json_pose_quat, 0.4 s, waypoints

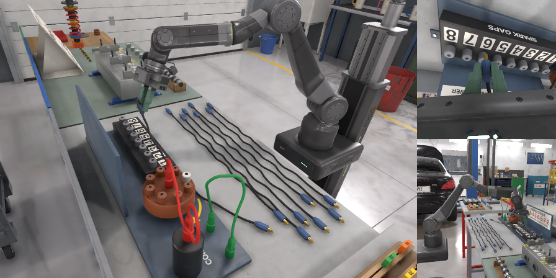R 736 -227 134, 43 17 -89, -39 92 -1, 14. Base. Camera 1021 575 590, -47 -68 -57, -84 53 6
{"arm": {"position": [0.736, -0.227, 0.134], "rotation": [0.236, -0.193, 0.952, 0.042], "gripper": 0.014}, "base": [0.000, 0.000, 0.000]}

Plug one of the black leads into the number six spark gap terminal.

{"arm": {"position": [0.778, -0.217, 0.124], "rotation": [0.352, -0.085, 0.932, 0.029], "gripper": 0.000}}
